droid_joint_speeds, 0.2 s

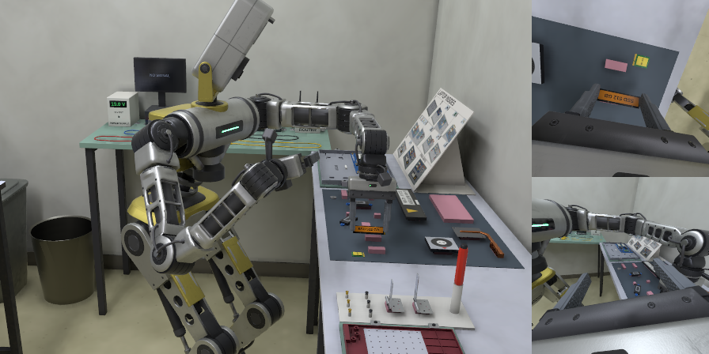R joints 34 25 -6 110 -62 88 -62, 367 -81 1010, -22 97 -8, 90 23 36, 110. L joints 93 15 -91 72 -87 82 -3, 533 21 851, 8 -14 -99, -86 -51 0, 70. Torso joints 281. Base. Camera 1055 -1197 1415, -54 78 -32, 82 57 2

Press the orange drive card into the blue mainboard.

[0.00, 0.00, 0.00, 0.00, 0.00, 0.00, 0.00, 0.00, 0.02, 0.48, 0.06, 0.57, 0.00, -0.07, 0.10, 0.40, 0.000, 0.000, 0.000, 0.00]
